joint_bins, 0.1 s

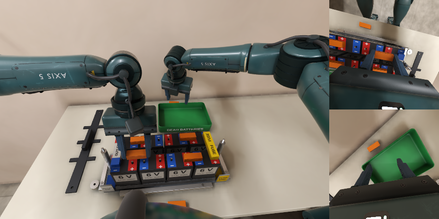R joints 98 24 -108 75 -95 75 -96, 597 -157 94, 24 -14 -96, -51 -86 0, 70. L joints 99 20 -94 108 -68 89 -98, 326 20 155, -24 2 -97, 10 100 0, 49. Torso joints 351. Base. Head -10 42. Camera 112 -15 486, 73 -13 -67, -17 -98 0

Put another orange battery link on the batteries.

120 119 133 98 135 124 90 162 128 128 128 128 128 128 128 91 128 128 128 128 128 128
